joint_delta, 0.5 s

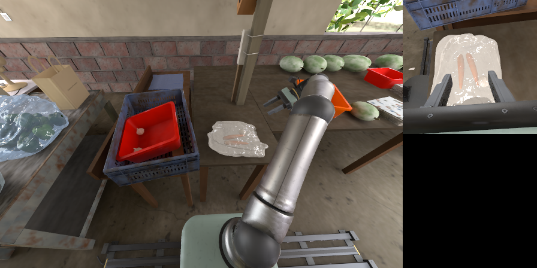R joints 33 50 -9 55 46 107 53, 584 -235 213, 3 76 -65, 100 -4 1, 58. Torso joints 529. Base. Camera 12 147 651, 67 -3 -74, -4 -100 0

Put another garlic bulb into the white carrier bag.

R470471494485471511521500
